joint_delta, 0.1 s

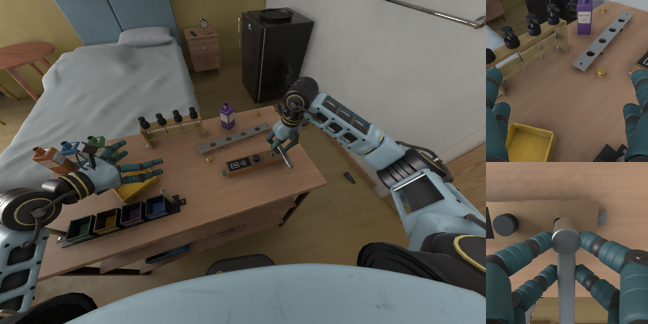R joints 53 44 -51 105 -117 102 -52, 491 -198 113, 11 2 -99, 18 -98 0, 19, tips 19 -18 130, 19 17 131, -19 13 130, -19 -14 131. L joints -26 35 26 142 -114 56 -113, 441 247 191, 76 -47 -44, -56 -82 -9, 112, tips 19 66 131, 19 -66 131, -19 -66 131, -19 66 131. Torso joints 679. Base. Camera 124 -9 568, 57 -8 -82, -14 -99 0

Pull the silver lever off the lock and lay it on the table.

R429615531553485386454485t500533480i500453462m500456461r500546461 L500500500501499500500500 B500500500
